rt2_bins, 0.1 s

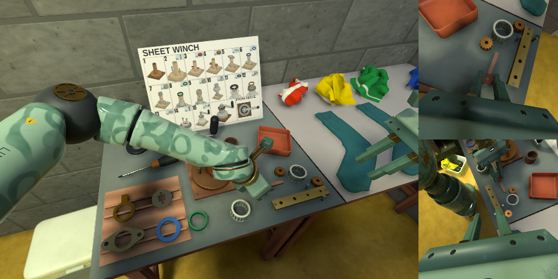R 466 -303 954, -10 57 -82, 99 17 0, 32. L 496 -112 803, 30 -49 -82, -85 -53 0, 22. Base. Head 6 46. Camera 180 8 1295, 70 7 -72, 10 -100 0

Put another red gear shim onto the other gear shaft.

0 128 128 128 128 128 128 180 128 128 132 128 128 128 219 128 128 128 128 128
